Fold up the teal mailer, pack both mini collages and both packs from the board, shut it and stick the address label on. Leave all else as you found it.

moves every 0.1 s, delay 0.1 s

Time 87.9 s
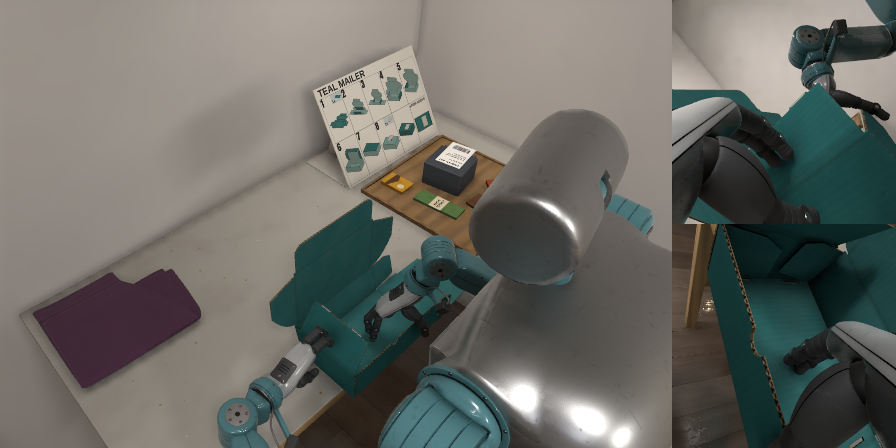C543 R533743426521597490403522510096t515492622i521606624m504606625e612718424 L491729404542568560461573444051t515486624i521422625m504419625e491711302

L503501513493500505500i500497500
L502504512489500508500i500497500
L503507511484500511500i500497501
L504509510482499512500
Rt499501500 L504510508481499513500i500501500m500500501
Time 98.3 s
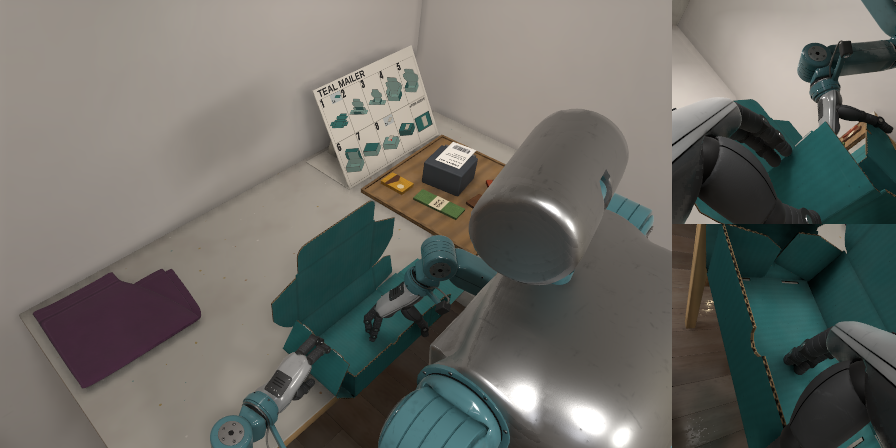C543 R533743426521597490403522510096t516492622i521606624m504606625e612718424 L487724391542565564465576446057t515489624i521417625m504418626e491706288

L472507473497500502500
L473509473494500503500
L473510475492500504500
Rm500496502 L467510484490500506500
L462509494489500507500e474485507
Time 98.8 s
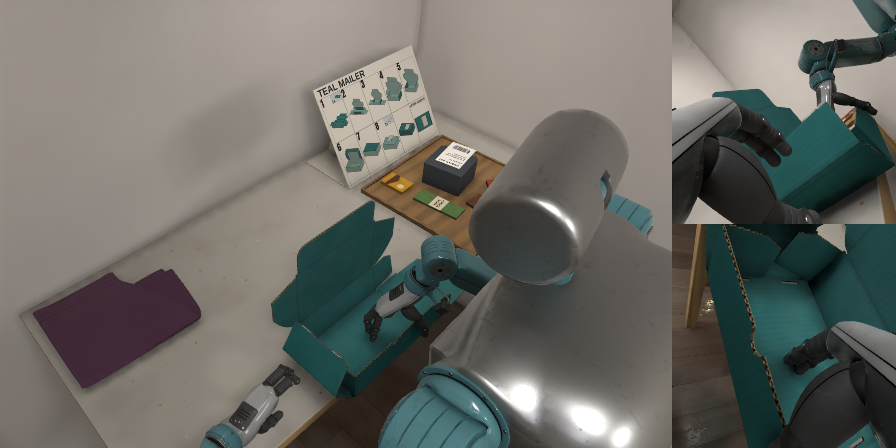C543 R533743426521597490403522510096t516492622i521606624m504606625e612718424 L472728377538572558461569439057t515489624i521417625m504418626e486701284

L473506499492500505500
hold
hold
hold
hold
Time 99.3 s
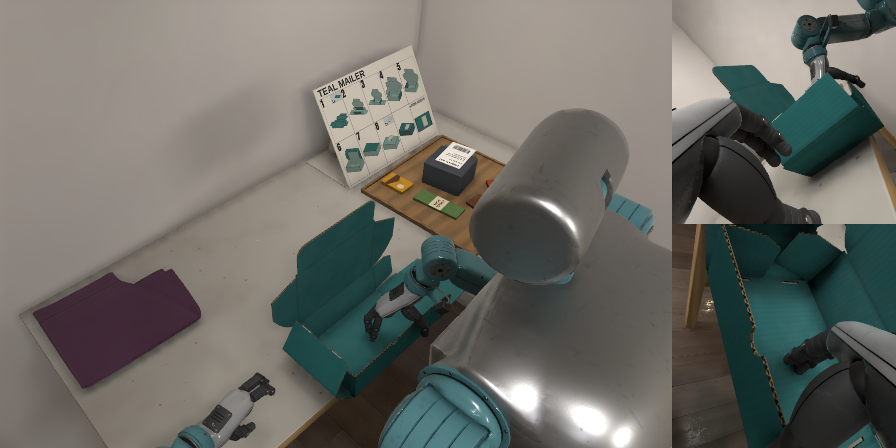C543 R533743426521597490403522510096t516492622i521606624m504606625e612718424 L463731376533579551457561434057t515489624i521417625m504418626e481698286

hold
hold
L500499501
hold
hold
hold
hold
Rm500497502
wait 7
Rt499500500m499497501
hold
hold
hold
hold
hold
hold
Rm500497502
hold
hold
hold
hold
hold
hold
Rt498501500
hold
hold
Rm500497501
hold
Rt499500500
hold
hold
Rm500497502 L492503521494504502500
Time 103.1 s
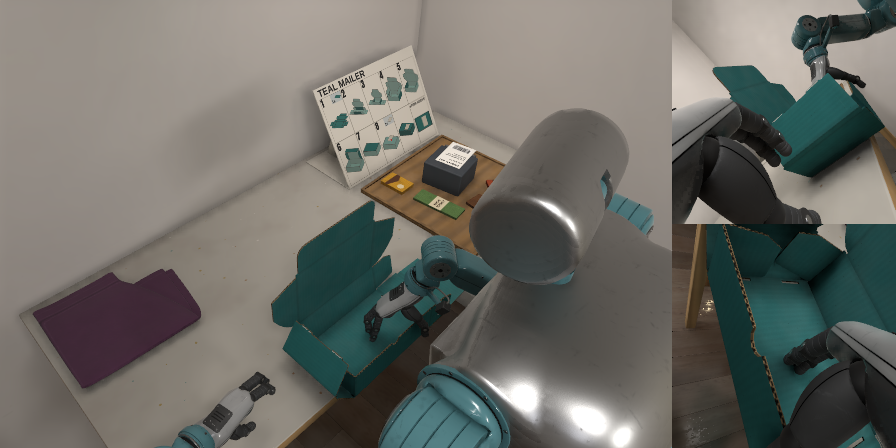C543 R533743426521597490403522510096t515492622i521606624m504606625e612718424 L463730376533579552457561434057t515489624i521417625m504418626e481698286

L484505542488508504500
L479506553485510505500
L481506553484510505500
L489505553485510505500
Rt500501501 L498505553485510506500
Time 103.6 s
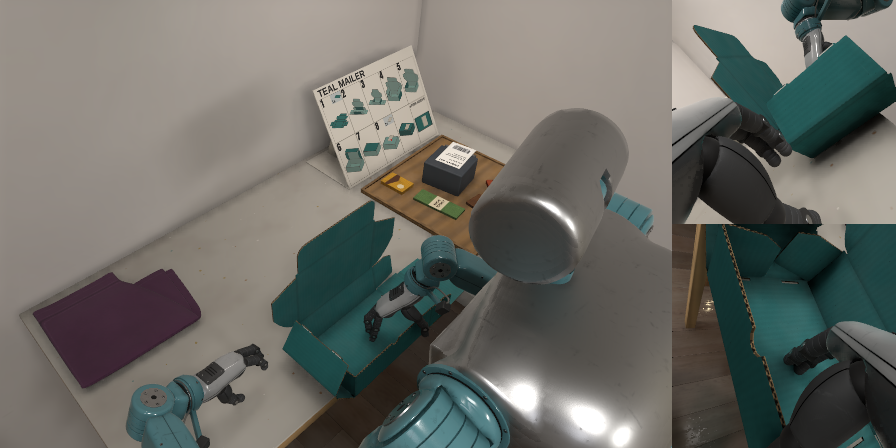C543 R533743426521597490403522511096t515492622i521606624m504606625e612718424 L456734397534590528443543430057t515489624i521417625m504418626e467694319

L511506551486508506500
L523505547488507506500
Rt499502500 L532506542493504504500
L534505536497502502500
L526503518
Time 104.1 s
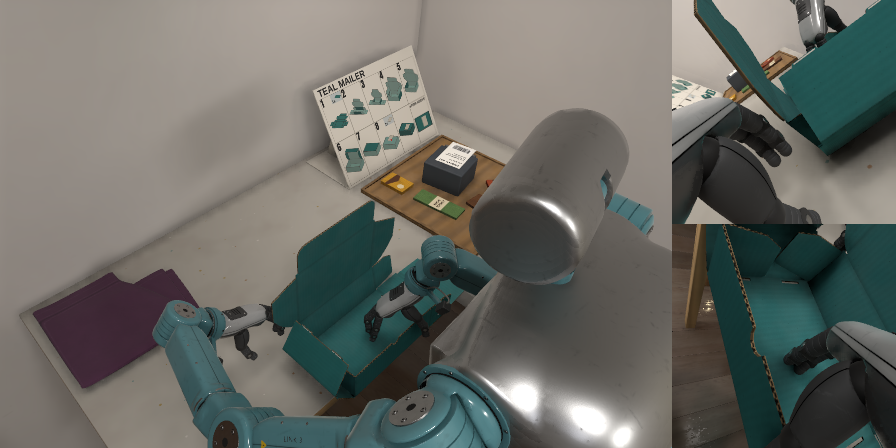C543 R533743426521597490403522510096t516491623i521606624m504607625e612718424 L464736418529596506432525431057t515489624i521417625m504418626e468689342

L516501502
L509501492
L507501492
L506500494i500501500
L505501495
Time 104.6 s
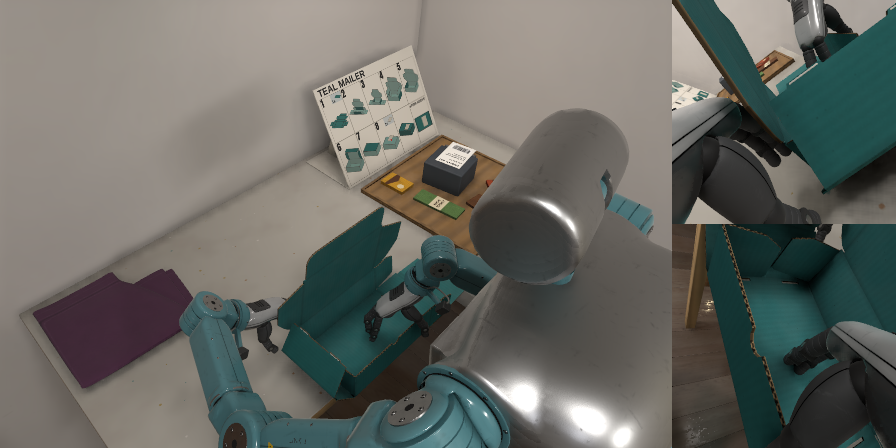C543 R533743426521597490403522510096t516492622i521606624m504606625e612718424 L473737420528596506432524431057t515489624i521417625m504418626e470693339

L504501496
Li501501500
hold
L501501499i502501500
hold
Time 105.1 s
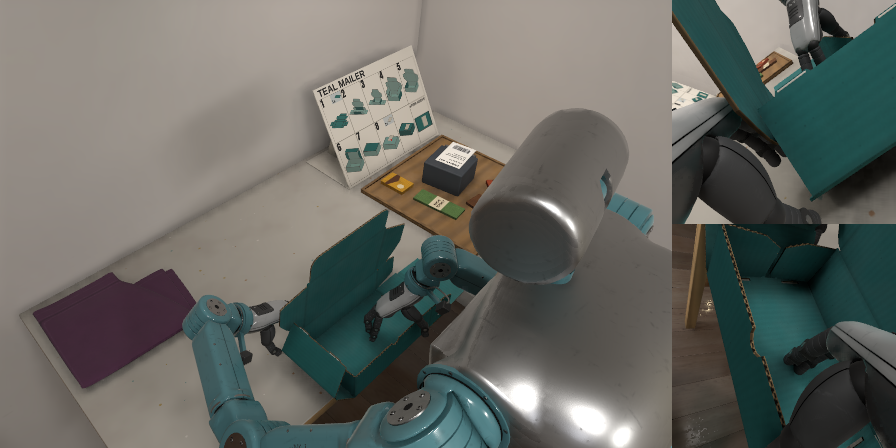C543 R533743426521597490403522510096t516492622i521606624m504606625e612718424 L474737419528596506432524431057t515489624i520417625m504418626e470694338

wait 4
Rt498501500
Li502501501
hold
hold
Rm499498501 Li502501500
hold
hold
L499501501
